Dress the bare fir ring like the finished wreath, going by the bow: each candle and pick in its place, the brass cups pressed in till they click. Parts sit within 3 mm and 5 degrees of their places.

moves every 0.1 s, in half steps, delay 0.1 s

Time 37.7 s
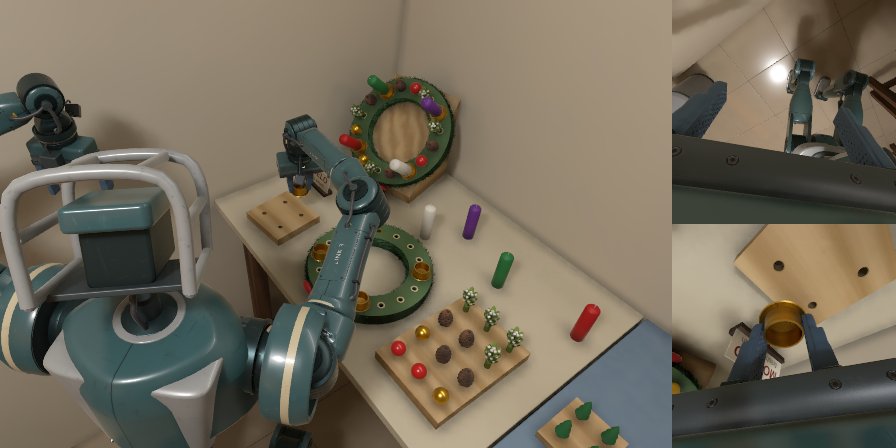C544 R481710501493597524404500473036e522651419 L377664436500600500598500482110e320627389

R595496456
R595494456
R596496454
R593498455
R595498456
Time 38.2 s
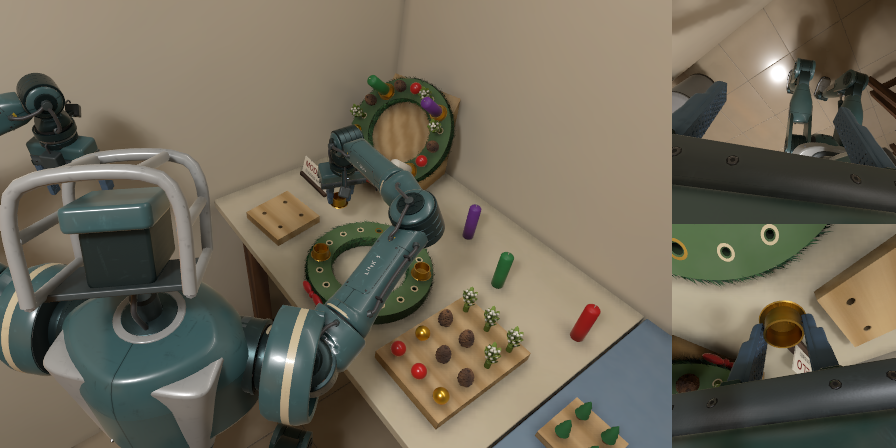C544 R507708489493597524404500473036e542650405 L377664436500600500598500482110e320627389

R592504456
R579514462
R560522472e531508463
R536528485
R512528496
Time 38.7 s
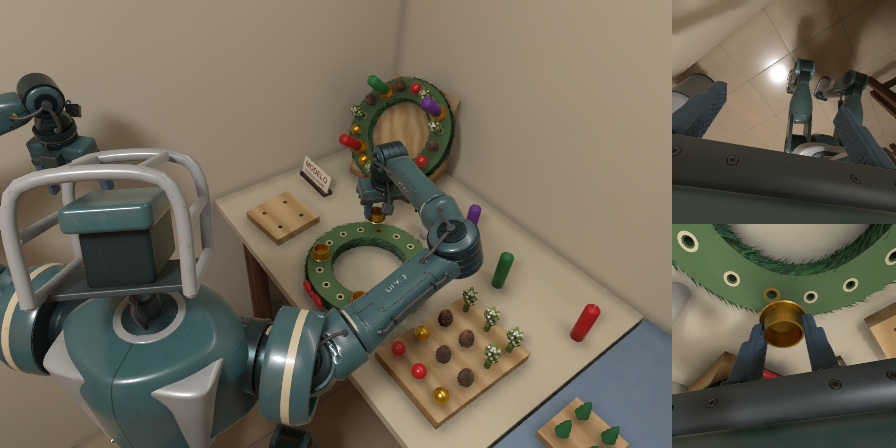C544 R528712479494597524404500473036e553652394 L377664436500600500598500482110e320627389

R501520498
hold
hold
hold
R500500504
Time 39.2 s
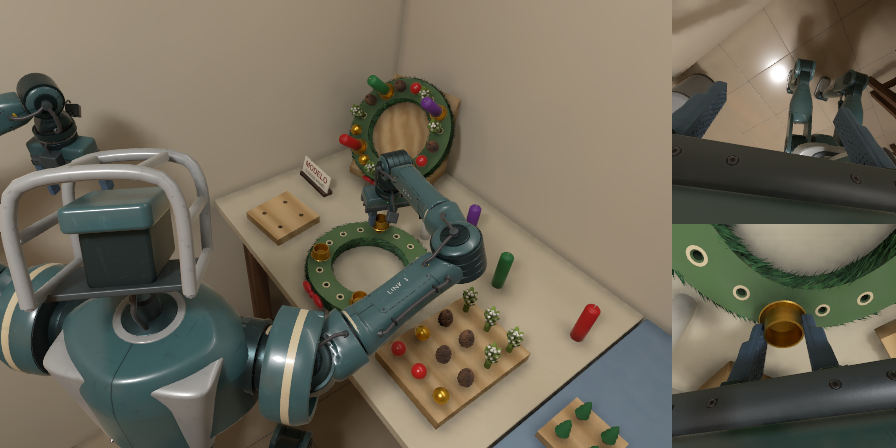C544 R528715479494597524404501473036e553653394 L377664436500600500598500482110e320627389

R498504506
R498508506
R500510504
R500510500
R501510498
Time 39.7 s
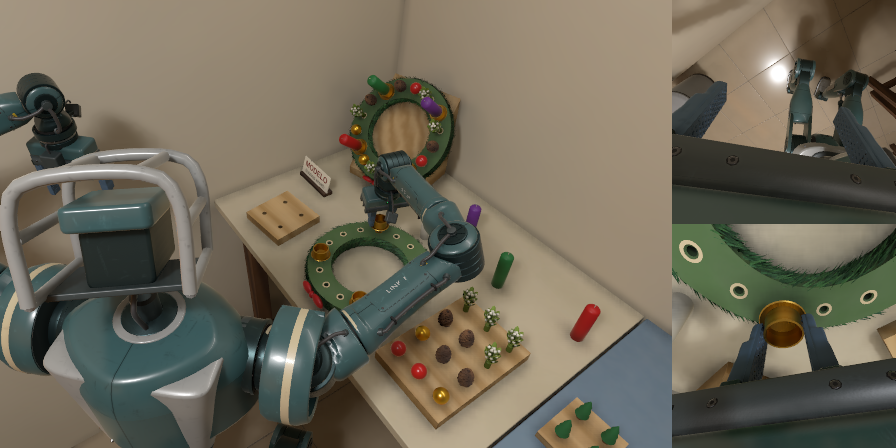C544 R528717480494597524404501473036e553654395 L377664436500600500598500482110e320627389

R501510498
R500510500
R500512500
R500516500
R500520500
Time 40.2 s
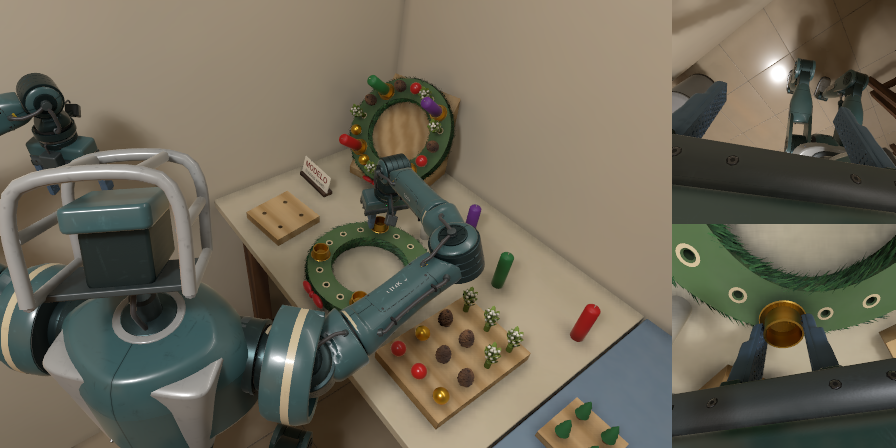C544 R528718480494597525404501473036e553655395 L377664436500600500598500482110e320627389

R501522498
R501518498
R501524498
R501528498
R501530498
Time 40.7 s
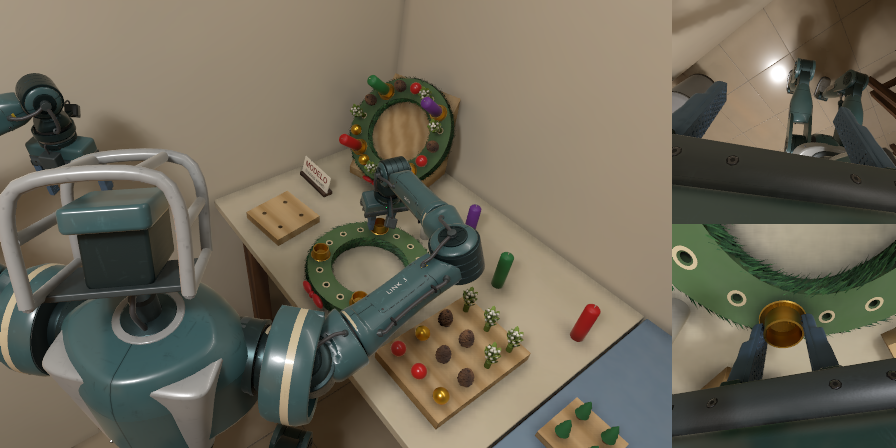C544 R528720480494597525404501473036e553656395 L377664436500600500598500482110e320627389

R501534498
R501538498
R501542498
R501540498
R501544498
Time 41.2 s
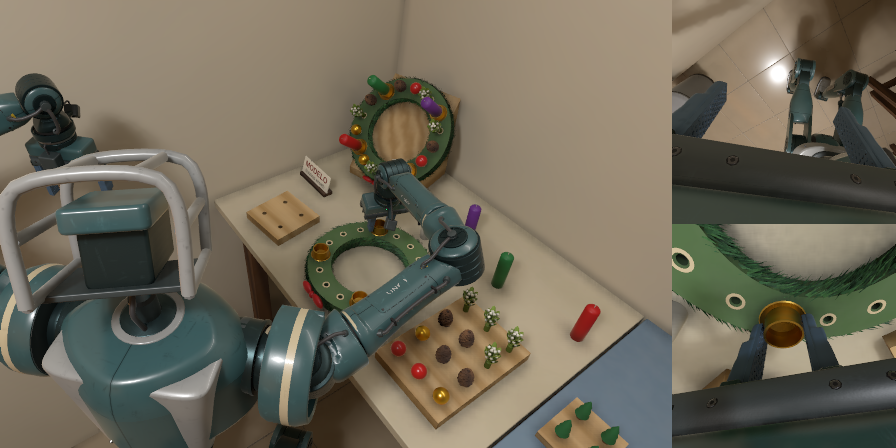C544 R528721480493596526404501473036e553656395 L376664435500600500598500482110e320627389

R501548498
R502504501497500501500
hold
R500500500498498499500
hold
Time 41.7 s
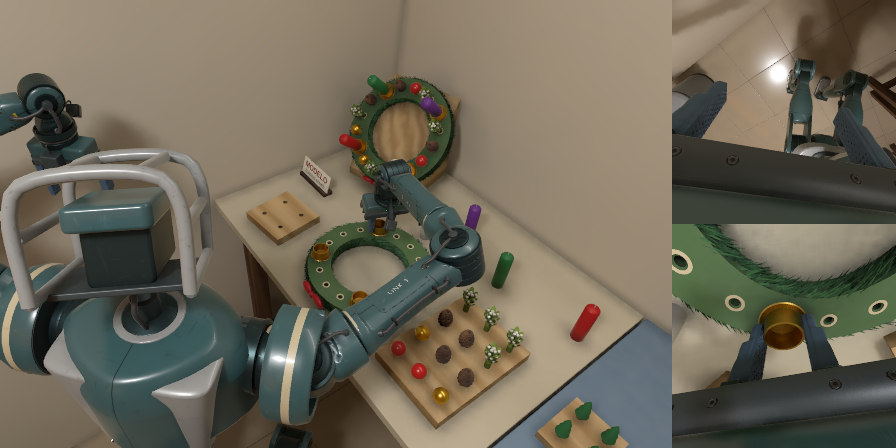C544 R528721480493597525404500473036e553657395 L377664436500600500598500482110e320627389

hold
hold
R501498498498500499510
R501494498498500499509
hold
R498496499
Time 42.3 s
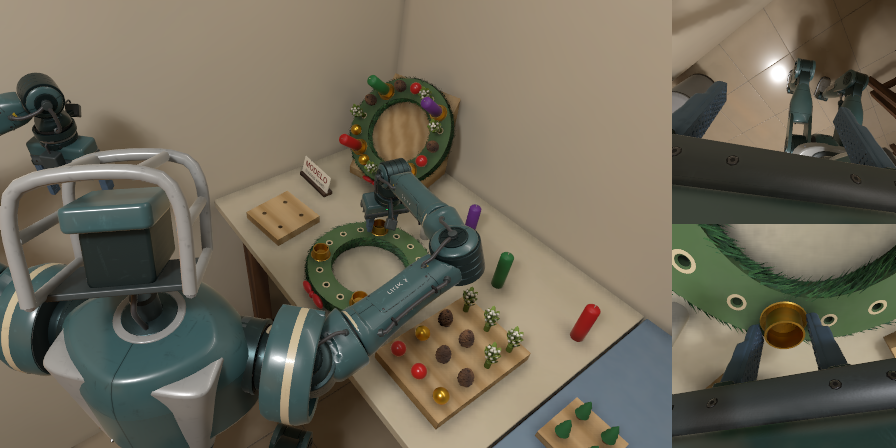C544 R528721480494597525404500473045e553656395 L377664436500600500598500482110e320627389

R498494499
R500488500
R500480500
R499472497
R504464479497500501500
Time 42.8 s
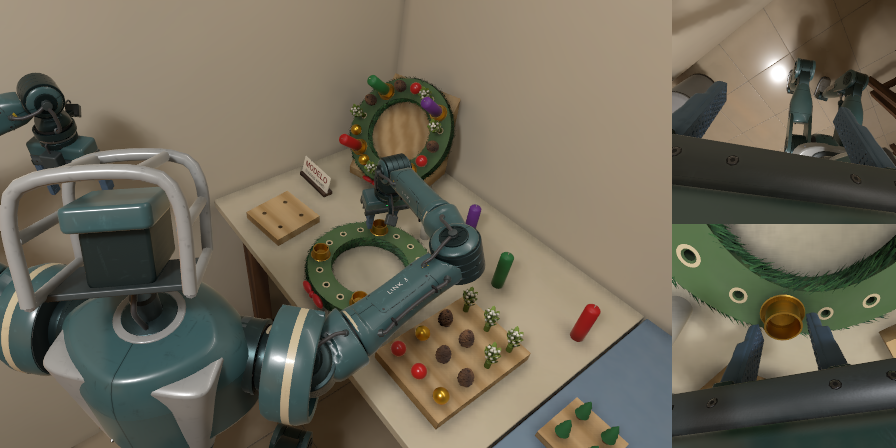C544 R528716480494597525404500473045e553655394 L377664436500600500598500482110e320627389

R511460457496500500500
R518466431494500498500
R521476411492500497500
R523486401491500499500e535498423
R523490396489500498500e534510420
